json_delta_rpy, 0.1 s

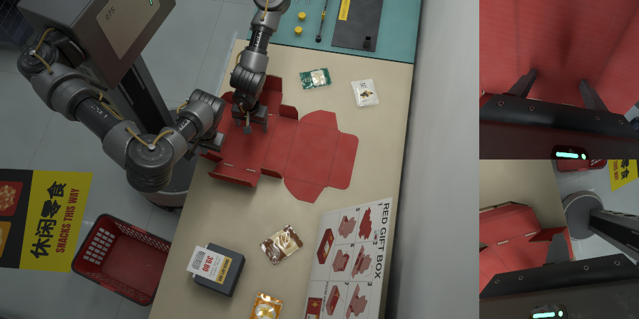R 382 -155 95, -18 -5 -98, -97 -18 19, 0. L 454 20 15, 0 0 -100, -98 -19 0, 84. Base. Camera 839 -539 1288, -26 31 -91, 88 47 -9

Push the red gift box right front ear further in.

{"right": {"position": {"x": 11.7, "y": 2.4, "z": -0.6}, "rotation": {"roll": 0.0, "pitch": 2.2, "yaw": 0.3}}}
